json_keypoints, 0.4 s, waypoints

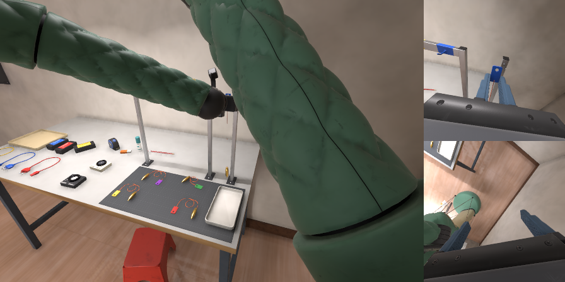R 220 -622 587, 0 0 -100, 0 -100 0, 110. L 742 -408 409, 68 -68 -27, -71 -70 0, 19. Camera 144 -46 627, 79 -40 -48, -45 -89 0
{"right": {"points": [220.2, -622.2, 706.5, 219.9, -556.9, 586.7, 219.9, -686.9, 586.4]}, "left": {"points": [661.1, -325.9, 441.7, 728.6, -421.5, 408.7, 756.3, -394.1, 408.9]}}

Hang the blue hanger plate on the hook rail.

{"right": {"points": [220.0, -621.9, 706.6, 219.9, -556.7, 586.7, 219.8, -686.7, 586.5]}, "left": {"points": [724.7, -260.6, 442.2, 798.9, -349.6, 409.3, 813.1, -335.5, 409.3]}}
